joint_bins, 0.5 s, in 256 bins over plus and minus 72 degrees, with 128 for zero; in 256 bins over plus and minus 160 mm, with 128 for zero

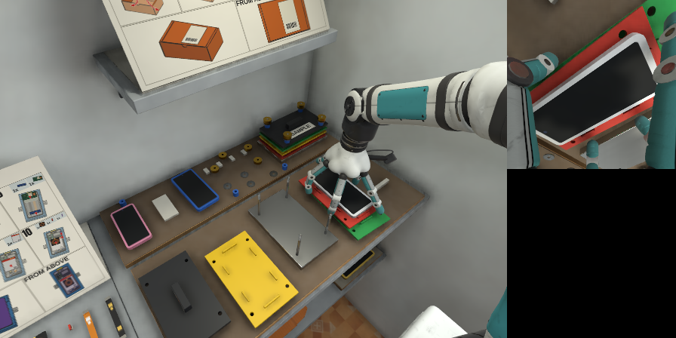R joints 25 9 114 5 58 -115, 472 -172 53, 0 8 -100, 6 99 8, 126, tips 0 -72 146, 108 -35 133, 40 58 147, -40 58 147, -107 -35 135. Torso joints 534. Base. Camera 186 309 648, 57 -42 -70, -60 -80 -1

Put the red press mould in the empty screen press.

123 123 130 119 127 137 205 128 128 128 129 128 127 129 128 128 127 128 127 127 128 127 128 128 128 128
